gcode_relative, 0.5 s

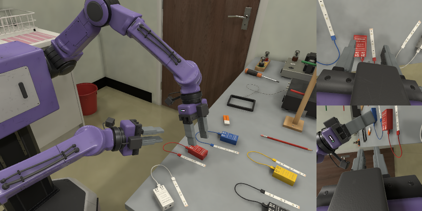R 544 235 111, 46 85 -26, 6 -32 -94, 20. L 643 325 83, 38 -20 -91, -22 -97 12, 55. Camera 840 -197 558, -47 69 -54, 82 57 1

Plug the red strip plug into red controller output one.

T2 G91 G1 X6.2 Y9.3 Z-41.3 A5.9 B2.1 C5.1 S51.0
